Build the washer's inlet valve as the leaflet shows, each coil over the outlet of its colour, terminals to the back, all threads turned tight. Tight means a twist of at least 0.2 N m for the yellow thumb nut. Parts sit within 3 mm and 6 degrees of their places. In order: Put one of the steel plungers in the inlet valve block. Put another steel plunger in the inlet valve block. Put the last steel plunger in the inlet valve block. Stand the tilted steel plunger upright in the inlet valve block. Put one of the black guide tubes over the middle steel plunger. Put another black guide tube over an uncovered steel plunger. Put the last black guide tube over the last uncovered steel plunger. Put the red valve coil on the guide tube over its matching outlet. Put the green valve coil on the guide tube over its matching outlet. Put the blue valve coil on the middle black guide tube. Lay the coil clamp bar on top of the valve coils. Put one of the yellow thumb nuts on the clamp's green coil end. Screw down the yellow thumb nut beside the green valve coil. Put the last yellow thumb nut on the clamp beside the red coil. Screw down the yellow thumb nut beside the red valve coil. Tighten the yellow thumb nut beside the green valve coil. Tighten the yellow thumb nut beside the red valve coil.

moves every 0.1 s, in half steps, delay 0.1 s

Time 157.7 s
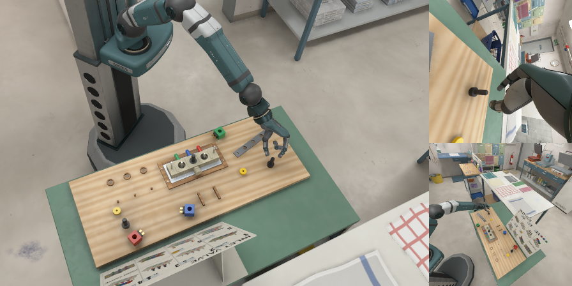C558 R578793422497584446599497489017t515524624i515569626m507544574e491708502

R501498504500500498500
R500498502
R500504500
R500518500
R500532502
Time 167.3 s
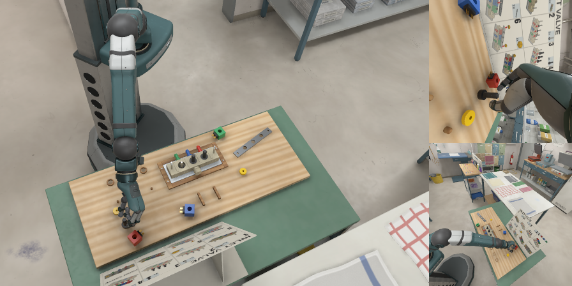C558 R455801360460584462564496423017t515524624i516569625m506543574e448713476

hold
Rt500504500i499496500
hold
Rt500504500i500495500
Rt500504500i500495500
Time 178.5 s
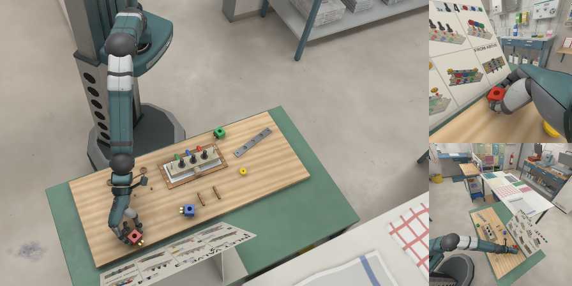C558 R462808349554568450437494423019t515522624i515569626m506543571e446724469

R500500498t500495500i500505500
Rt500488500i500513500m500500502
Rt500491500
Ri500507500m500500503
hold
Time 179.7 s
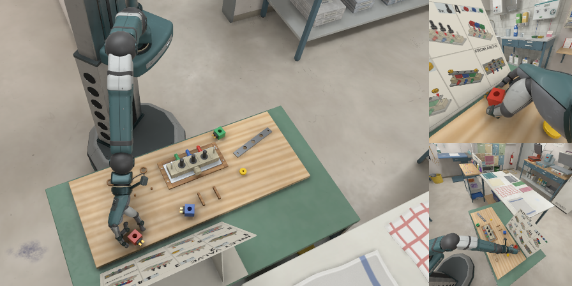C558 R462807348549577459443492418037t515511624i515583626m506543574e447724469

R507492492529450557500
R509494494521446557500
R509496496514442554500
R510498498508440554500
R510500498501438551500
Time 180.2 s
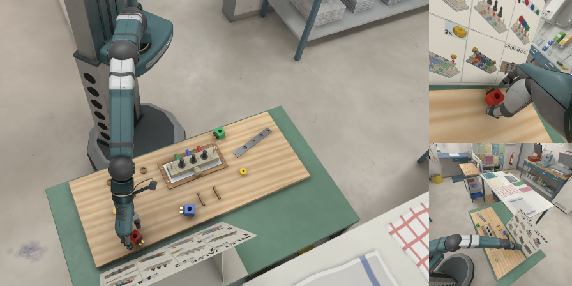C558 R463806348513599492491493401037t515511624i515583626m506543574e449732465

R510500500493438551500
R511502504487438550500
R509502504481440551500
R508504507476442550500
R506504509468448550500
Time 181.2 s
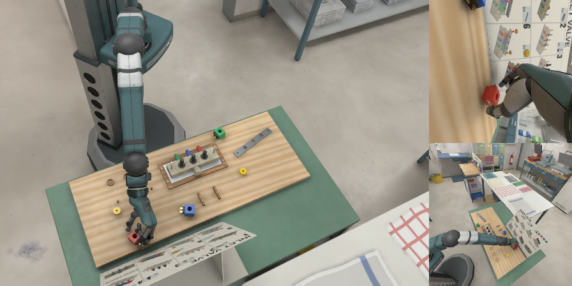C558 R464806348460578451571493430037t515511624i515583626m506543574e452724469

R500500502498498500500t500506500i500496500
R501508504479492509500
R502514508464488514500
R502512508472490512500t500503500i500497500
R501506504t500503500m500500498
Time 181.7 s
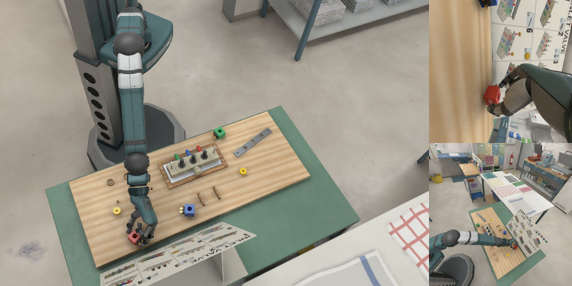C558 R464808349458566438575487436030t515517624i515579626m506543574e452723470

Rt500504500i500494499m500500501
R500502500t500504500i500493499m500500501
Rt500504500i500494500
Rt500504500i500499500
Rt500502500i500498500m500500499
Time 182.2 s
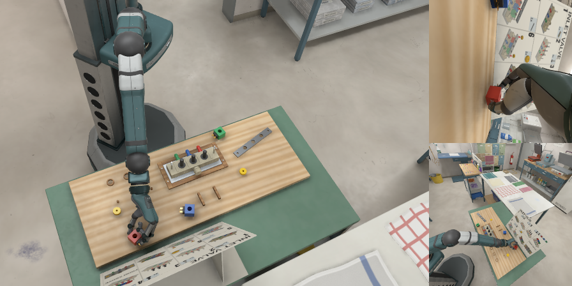C558 R464808349458564436576487437023t515520625i515573626m506543574e453723470

R500500500502502498500m500500498
R499496496517512482500t501503499i501495499m500500497
R498494492533524466500
R496492493540532456500
R494494493537538455500
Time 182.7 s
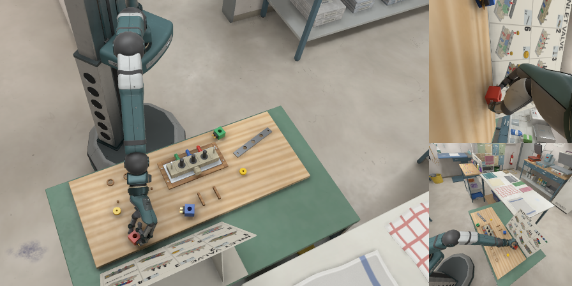C558 R464808348464579452566486427023t515521624i515573625m506543571e452725469

R494496493531542454500
R494498493525546454500
R495498495520548453500
R493500497514548454500
R493500497508550453500
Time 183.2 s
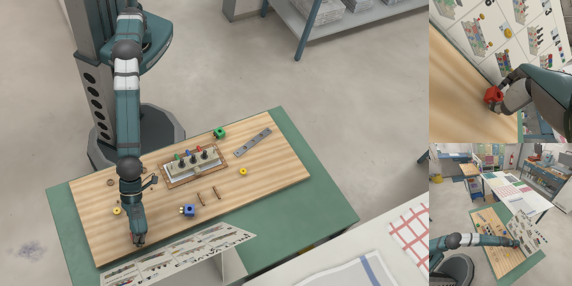C558 R464807348490598483526486404022t515521624i515573625m506543571e450730466

R492500500505548456500
R494502499502530471500
hold
hold
hold
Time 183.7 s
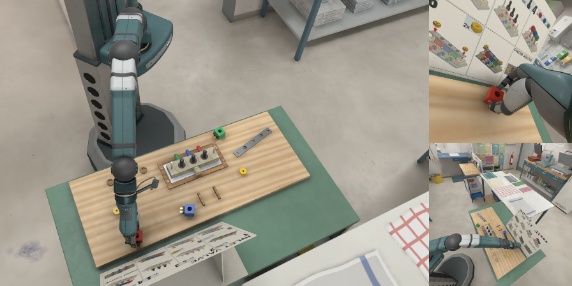C558 R464807348511598486496486401022t515521624i516572625m506543571e449729466

Rt500506500i500495500m500500498
R502498502t500507499i500494499m500500497
R515484513500498500500m500500497
R535468527500496500500t500505499m500500497
R558462549500492500500i501495499m500501499
R572470566500488500500
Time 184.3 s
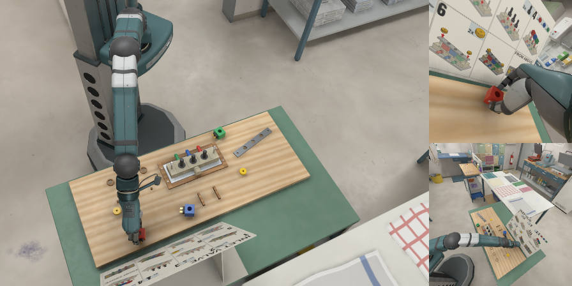C558 R468803352511598486498486401022t515521624i515572625m506544567e451722470

R581476578500486500500
R582478582502486500500t501506499
R578478583502486500500i500494499
R576476586502486500500t501507499m500500499
R573476588500486500500
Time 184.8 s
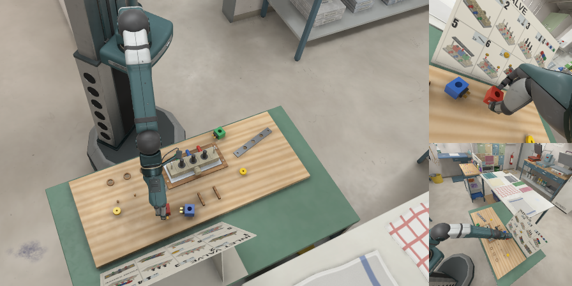C558 R488797372513598487510486401022t515521624i515572625m506544567e457706483

R569476591500486500500
R566476594502484500500m500500499
R562476595502484500500
R558476598502484500500
R555476600502484500500
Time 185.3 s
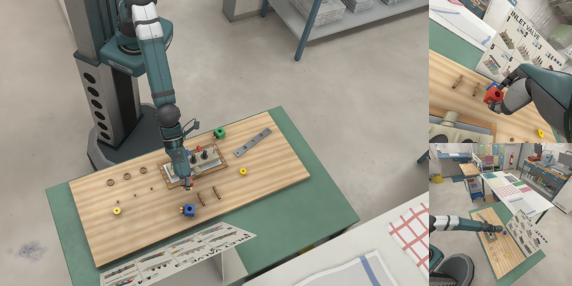C558 R504791396515598489523486404022t515521624i515572625m506544566e460694499

R551474601502484500500
R546478598502486500500
R536490580502488500500
R525502558502492500500
R513506530
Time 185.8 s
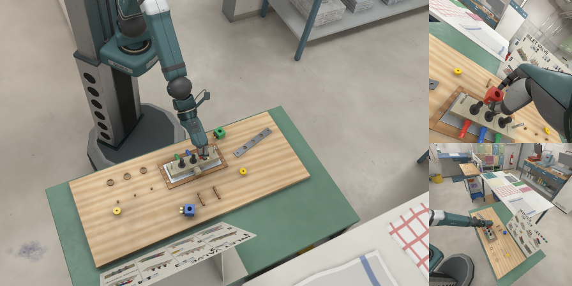C558 R515787420516598491535486407022t515521624i515572625m506544566e460687512

R506504511500498500500
hold
hold
R502508502495492505500
R502518502492488508500
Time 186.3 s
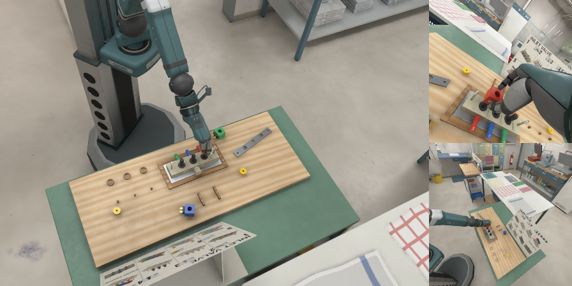C558 R516788422516598491536486408022t515521624i515572625m506544566e460687513

R502526502493490506500
R502528500t499506499
R500530500
R500530500500500500500
R500528500
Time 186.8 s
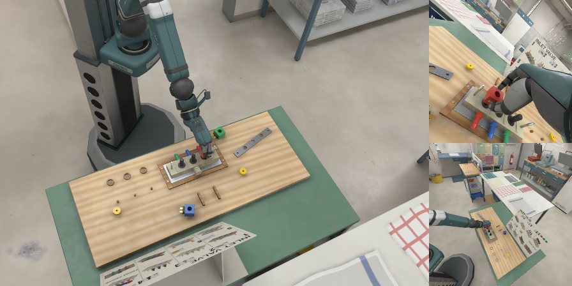C558 R516795422513598488542483411022t514521624i515572625m506544566e462689509

R500522500
R500514500
hold
hold
R498502500504510491500t501505499
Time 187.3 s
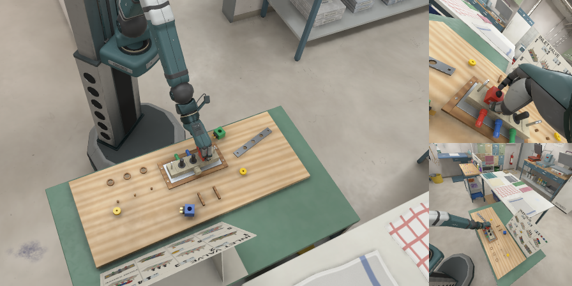C558 R516799422513598488542483411022t514521624i515572625m506544566e463690507

R498502500507516484500i501495500m500500501
R498502500506514489500t502504500i501496500
Rm500500502
hold
R500502500500500500500m500499502
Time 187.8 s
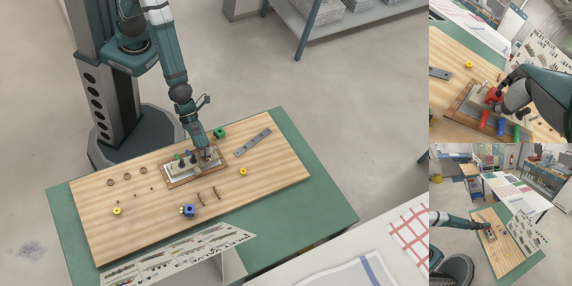C558 R516799422520598489533483407022t513521624i515572626m506544568e463690507

Rt502503499i500496499
hold
R500502500503504495500m500500501
R500502498504508491500t502503500
R498502498503508493500
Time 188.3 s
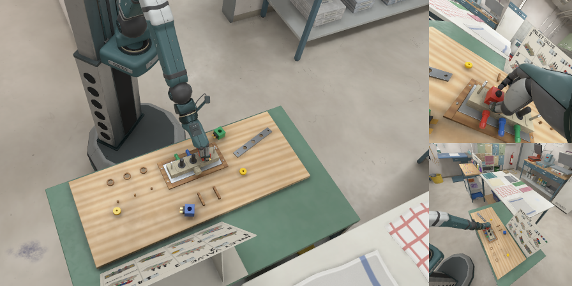C558 R516799422522597490530483406022t514521624i515572625m506543569e463690507

hold
R500500500i500497500
hold
hold
R500500500497494505500
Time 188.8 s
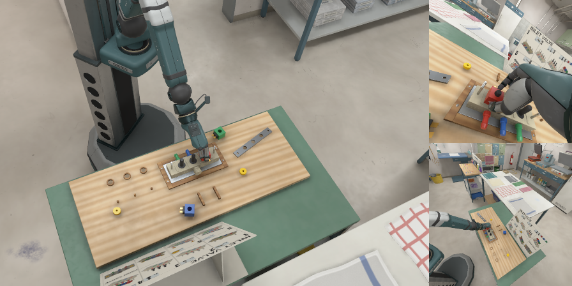C558 R516799422523597490529483406022t515521624i515572625m506543570e463690507

R502500500496490509500
R502500500498492509500
hold
hold
Rt500503500
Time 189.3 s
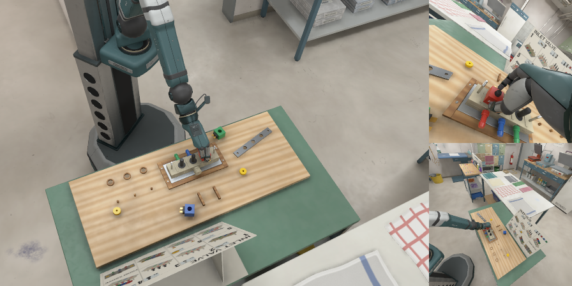C558 R516799422519598489534483408022t515521624i515572625m506543570e463690507

Rt500501500i500499500
Rt500499500i500501500
Rt500497500i500503500
Rt500495500i500505500
Rt500494500i500506500m500500502
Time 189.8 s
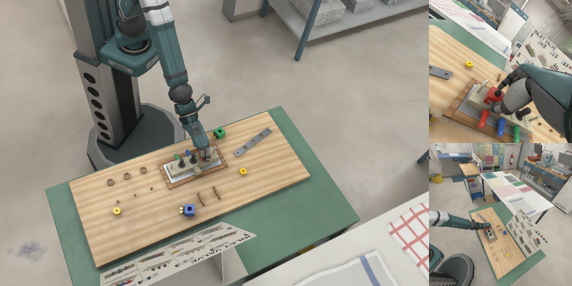C558 R516799422519598489534483408026t515518625i515575625m506543570e463690507

Rt500496500m500500503
Rm500500503
Rm500500503
hold
R500496502
R501472504
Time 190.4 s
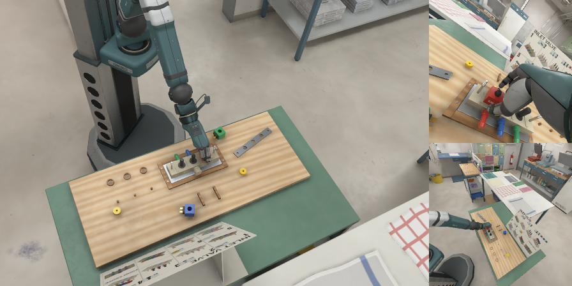C558 R516799422519598489534483408032t515514625i515580625m506543574e463690507

R506450509500498500500t500502500i500498500
R519446529504496499500t500501500i500499500
R532458552506492501500
R544484576508488500500
R547506592510486500500
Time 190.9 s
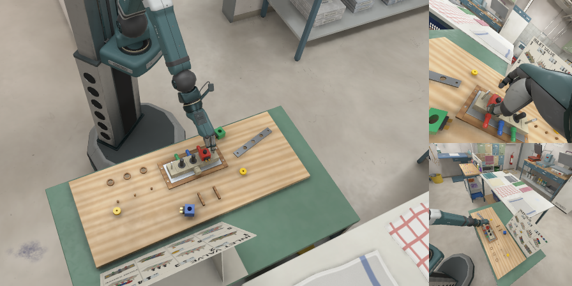C558 R522789432519598494539487409031t515515625i515579625m506543574e460685517

R546518598510486500500
R544522595510486500500
R530532571508490500500
R518544543
R510532516
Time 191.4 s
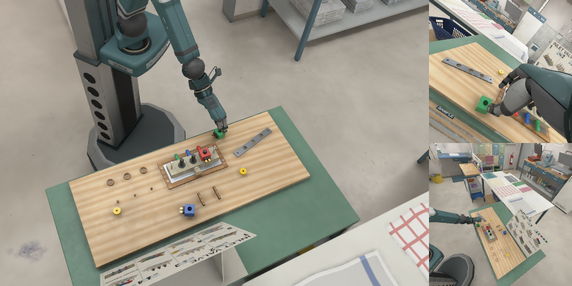C558 R530796452519598502548493412031t515515625i515579625m506543574e462684521

R506512507
R503500503500500500500
R500500500
R500504498t500501500i501499500
R500522498t500503500i501497500m500500499
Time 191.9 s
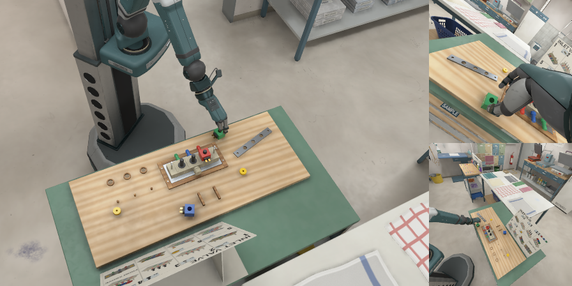C558 R530798453519598503548493413031t515515625i515578625m506543574e463685520

R500540500t500500499i500499500m499500500
R502548500t500503500i500497500m500500499
R502542500t500504500i500495500m500500501
R500524500i500495500
Rt500504500i500495500
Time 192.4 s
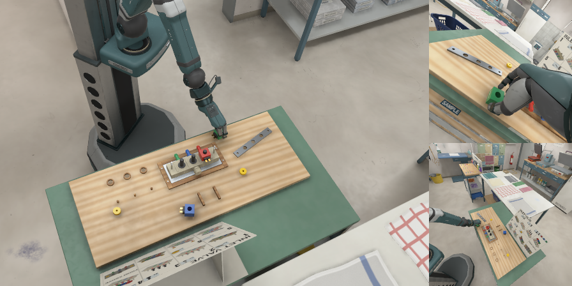C558 R531807453519598503548493413024t515519624i515573626m506543574e468688514

Rt500504500i500495500
R498500500t500504500i500495500
Rt500504500i500494500
Rt500502499i500497499m500500499
Rm500500498
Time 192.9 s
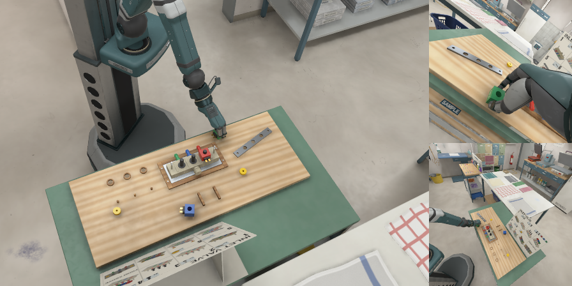C558 R531807453519598503548493413019t516522625i515569626m506543574e468688514

R502500500499496504500m500500497
R504500501489476517500t500503500
R507500503476452530500
R507498505469440536500
R506500507465440534500
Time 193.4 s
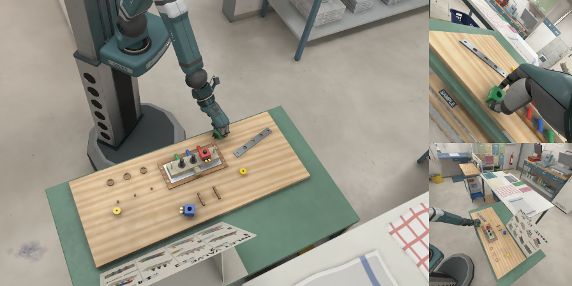C558 R531807453502600492571493430019t516522624i515569625m506543572e469688515

R504502509459440529500
R502502510455442526500
R500504510449444521500
R498506511444448516500m500500499
R498506511439454511500
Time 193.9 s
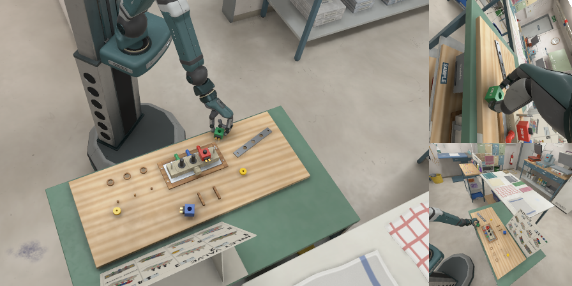C558 R531808453495586449597492478019t516522625i515569625m506543571e471688516

R498506511441460509500t499502500i500498500
R497504507460476505500t500501500i500499500
R498502502t500499500i500501500m500500501
Rt500497500i500503500
Rt500495500i500505500
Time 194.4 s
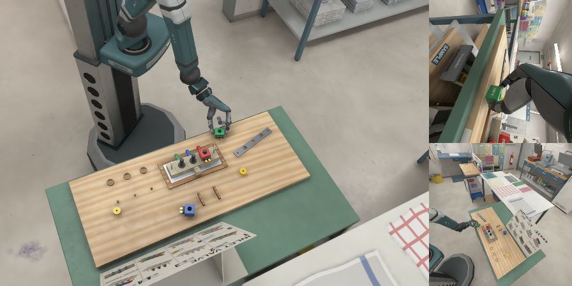C558 R531808454504568427600493499021t515521625i515570625m506543571e474691514

Rt500490500i500512500m500500501
Ri500510500m500500502
hold
Rm500500502
hold
hold
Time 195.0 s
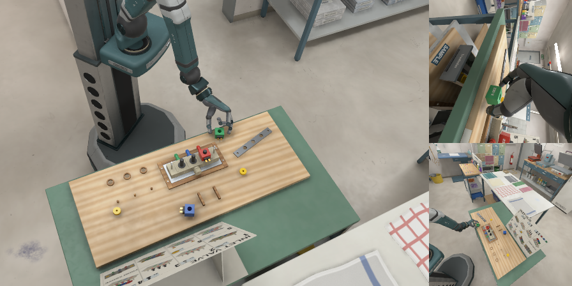C558 R531808454504568427600493498036t515511625i515582625m506543574e474691514

R500498500
R500494498504502501500
R501490494530518497500
R504484489557536491500
R504484489567550487500
R502490489566556481500
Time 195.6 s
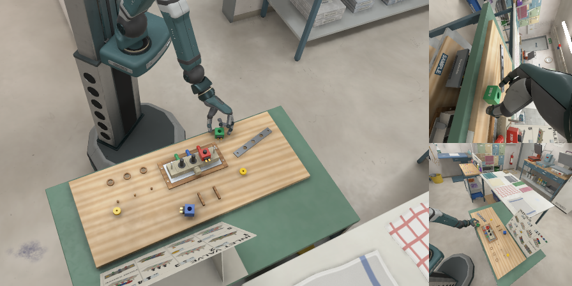C558 R531806453495588453596492474036t515511625i515582625m506543574e469688517

R499496488558562475500
R497496488551566470500
R496498491546568465500
R494500491540568460500
R492502493533568456500
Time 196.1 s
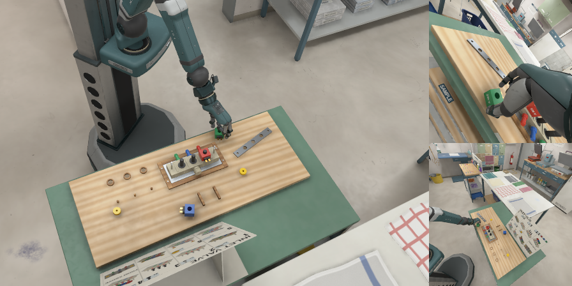C558 R531806452508600497562493422036t515511625i515582625m506543574e468688515

R489502496528566451500
R489504496522564444500
R489504498516556443500
R492504500510534461500
hold
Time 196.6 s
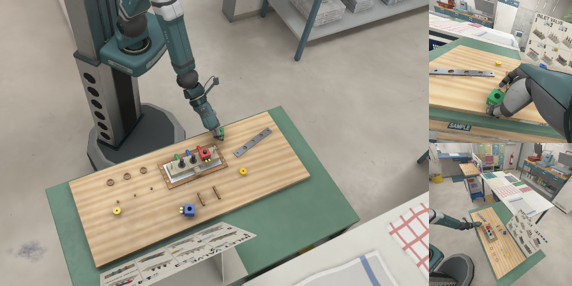C558 R530806452551586501514493401036t515511625i515582625m506543574e468688513

hold
R500500498500500500500
hold
R500500500500502498500t500505500i500495500
R496506501493506485500t500503500i500497500m500500499
R492510502488510474500t500504500i500496500m500501500
R494510501491508479500m500500499
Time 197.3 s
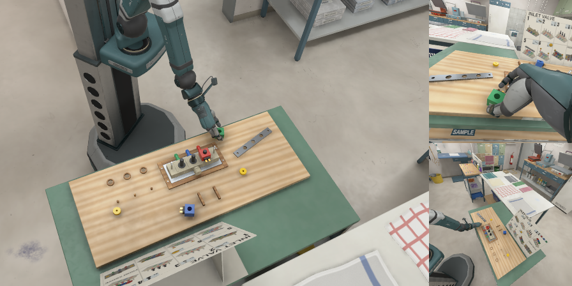C558 R530807452558582497509489401032t515514625i515579625m506543574e470690511

R498506500t500504500i500495500m500500501
R500504500t500504500i500495500
Rt500505500i500495500
Rt500505500i500495500
Rt500505500i500495500
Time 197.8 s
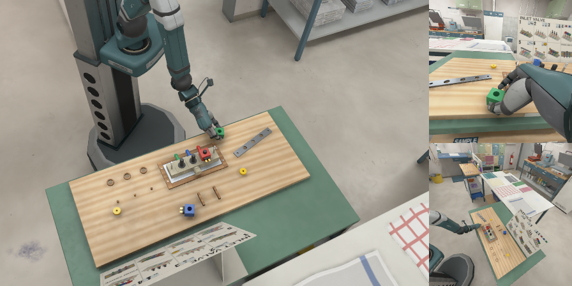C558 R530808452563578493506487401024t515519625i515573626m506543575e471691509

Rt500502499i500497499m500500499
R500500500499498504500t500502499m500500498
R504498499495484524500m500500497
R508494498492468547500
R510494498488458556500m500500498
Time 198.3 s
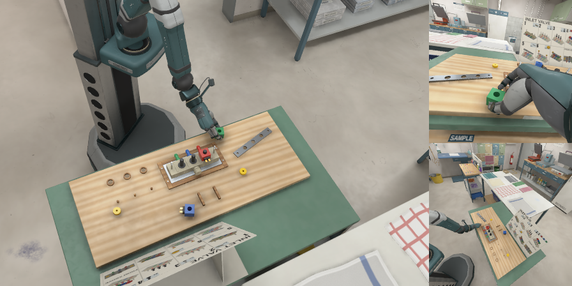C558 R530808451549587497519485403023t515520624i515572625m506543572e469690512

R508494500483452555500
R509496502478450550500
R509498504475448544500
R507498505470446541500
R505498505469448536500
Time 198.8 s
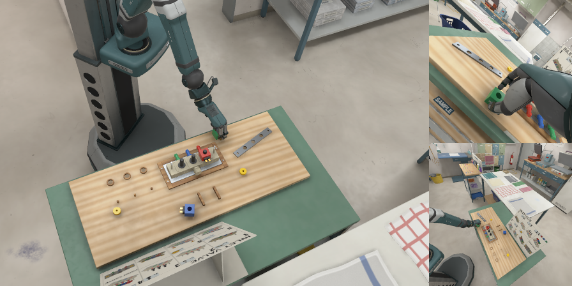C558 R530807452510599490566486426023t515520624i515572625m506543571e469688515

R505500503478466521500
hold
hold
hold
Rt500504500i501496500m500500499
R500494500t500506499i501494499m500500498
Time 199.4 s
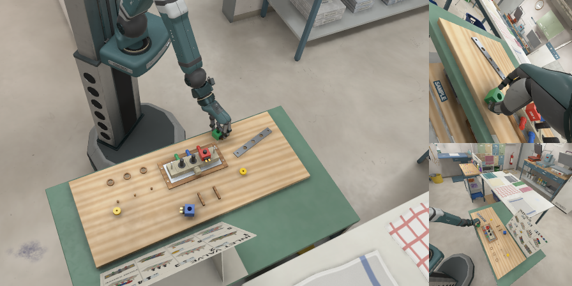C558 R531807452503598481577486438023t515520624i515572625m506543571e469688515

R498472500m500500497
R497448497
R491434488500504500500m500501498
R484432475500506500500m500501498
R471442451500512500500
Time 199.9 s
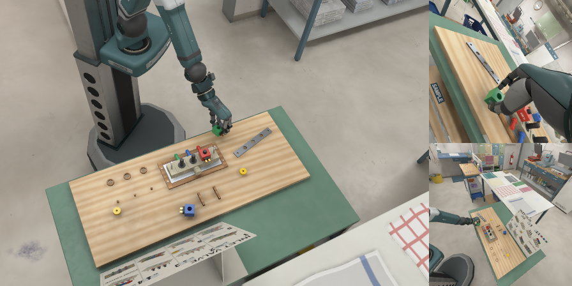C558 R529797450502598481576486437023t515520624i516572625m506544567e463684521

R456454430500516500500
R443468416500520502500
R433478412500522502500
R428482414500522500500
R422482417498522500500
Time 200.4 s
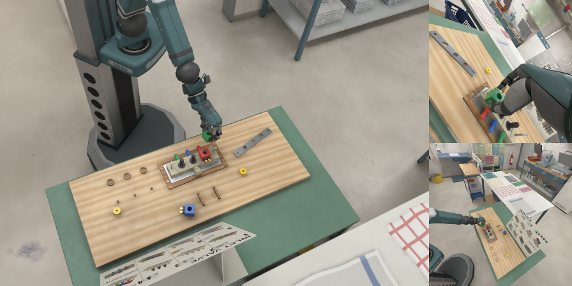C558 R517787431499598482565487425023t515520624i515572625m506544566e458684518

R421482421498522500500
R420488427498520500500
R439508446498514502500
R460526466500508502500
R480522484500504500500
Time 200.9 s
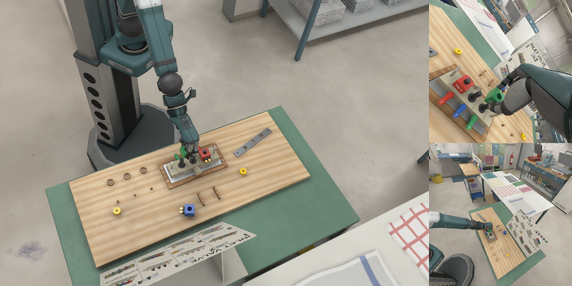C558 R500786414495598482552487416023t515520624i515572625m506544566e456686511

R490508494
hold
hold
R500510498501506496500
R500518498505510493500
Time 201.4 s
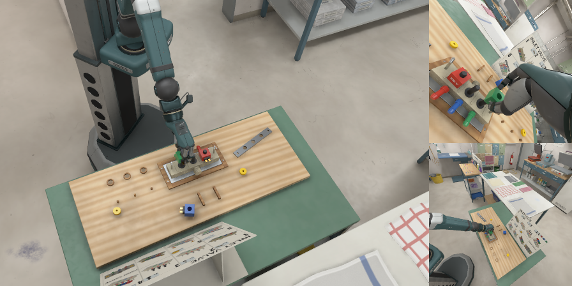C558 R498788413495598481551486415023t515520624i516572625m506544566e456687510

R500526498503508493500
R500528498
R500530500500500500500
R500530502
R500526502
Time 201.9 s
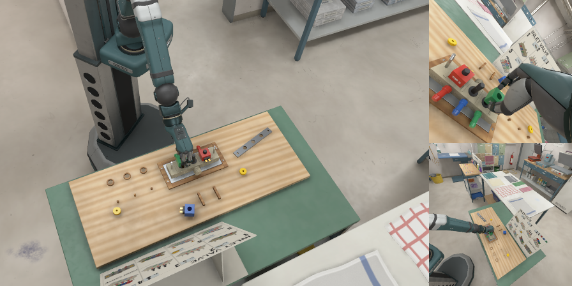C558 R498795413498599483546486412023t515520624i515572625m506544566e458689506

R500520500
R500512500
hold
hold
R500500500497494505500
